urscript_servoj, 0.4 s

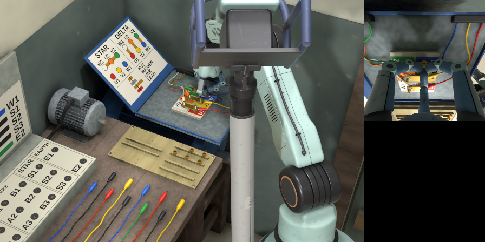R joints 0 38 73 0 58 168, 585 0 30, 1 0 -100, -98 -20 -1, 7, tips 0 -12 132, 10 5 132, -11 5 133. Torso joints 166. Base. Camera -847 685 1344, 68 -28 -67, -37 -93 2
servoj([0.0024, 0.6582, 1.2683, 0.0053, 1.0152, 2.9315])
rq_move(242)
set_thumb([0.000, -0.012, 0.132])
set_index([0.010, 0.005, 0.132])
set_middle([-0.011, 0.005, 0.133])
set_torso([0.166])
set_base([0.000, 0.000, 0.0000])

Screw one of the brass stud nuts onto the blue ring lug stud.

servoj([-0.0001, 0.6603, 1.2676, -0.0012, 1.0116, 2.4894])
rq_move(228)
set_thumb([0.000, -0.016, 0.132])
set_index([0.013, 0.007, 0.132])
set_middle([-0.014, 0.007, 0.132])
